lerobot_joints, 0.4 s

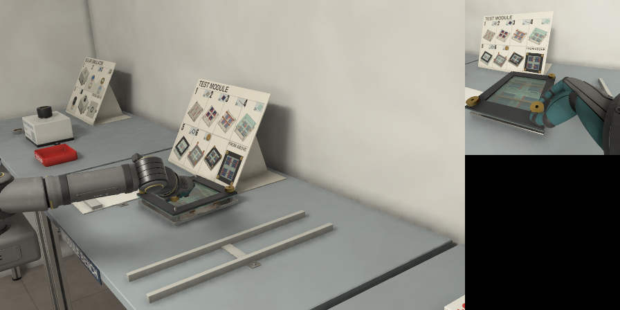R joints 93 89 89 81 -40 60 -9, 490 -222 72, 2 70 -71, 100 -3 0, 12, tips 13 22 104, 13 55 105, 6 38 53. Torso joints 525. Base. Camera -25 -1369 565, 49 82 -30, 84 -54 -8
{"j1.pos": 92.5, "j2.pos": 89.2, "j3.pos": 89.2, "j4.pos": 80.7, "j5.pos": -39.6, "j6.pos": 59.7, "j7.pos": -8.7, "grip.pos": 15, "thumb_x.pos": 12.8, "thumb_y.pos": 21.7, "thumb_z.pos": 104.3, "index_x.pos": 13.0, "index_y.pos": 55.2, "index_z.pos": 105.0, "middle_x.pos": 5.6, "middle_y.pos": 38.2, "middle_z.pos": 52.5, "t1.pos": 524.5, "forward.pos": 0.0, "left.pos": 0.0, "turn_left.pos": 0.0}

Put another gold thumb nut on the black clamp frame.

{"j1.pos": 91.9, "j2.pos": 90.1, "j3.pos": 88.8, "j4.pos": 79.0, "j5.pos": -39.2, "j6.pos": 61.6, "j7.pos": -11.2, "grip.pos": 0, "thumb_x.pos": 12.9, "thumb_y.pos": 28.0, "thumb_z.pos": 102.5, "index_x.pos": 13.9, "index_y.pos": 48.6, "index_z.pos": 103.6, "middle_x.pos": 5.6, "middle_y.pos": 38.2, "middle_z.pos": 52.4, "t1.pos": 524.6, "forward.pos": 0.0, "left.pos": 0.2, "turn_left.pos": 0.0}
